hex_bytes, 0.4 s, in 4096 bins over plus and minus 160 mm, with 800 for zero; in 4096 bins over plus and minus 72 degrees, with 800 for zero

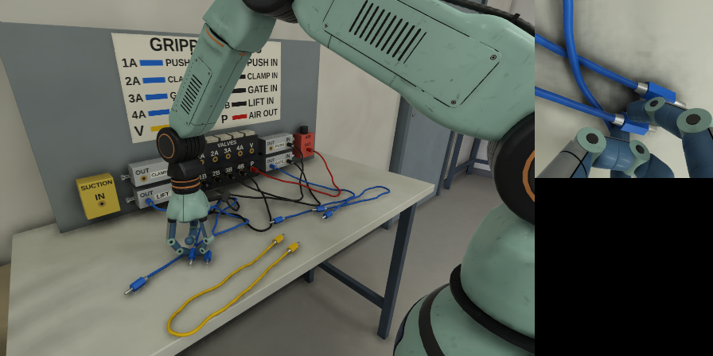R -176 398 541, 1 100 -8, 3 -8 -100, 21, tips 0 28 100, 13 4 143, -14 4 143. Base. Camera 413, 0 37 93, 100 1 0

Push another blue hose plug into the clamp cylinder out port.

80280777C800800800F4B80081181C800800800800800800800800800
